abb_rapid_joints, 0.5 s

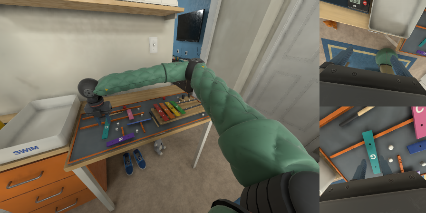R joints 99 24 -96 110 -87 85 -84, 668 69 821, 7 -1 -100, -17 -99 0, 38. L joints 154 72 -131 114 114 -103 38, 590 485 1071, 0 0 -100, 0 -100 0, 110. Torso joints 448. Base. Head -24 34. Camera 141 -32 1226, 76 -34 -56, -40 -92 1
T_ROB_R: MoveAbsJ [99.3,23.7,-96.3,110.5,-87.3,84.8,-83.7], vmax, fine, tool0;
T_ROB_R: g_MoveTo 37.9;
T_ROB_L: MoveAbsJ [154.0,72.2,-130.7,113.7,113.7,-102.6,37.5], vmax, fine, tool0;
T_ROB_L: g_MoveTo 110.0;
Set_torso [448.4];
Set_base [0.0,0.0,0.0];
Set_head [-23.7,33.8];

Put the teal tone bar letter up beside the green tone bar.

T_ROB_R: MoveAbsJ [97.6,23.4,-97.7,110.9,-90.0,83.6,-82.4], vmax, fine, tool0;
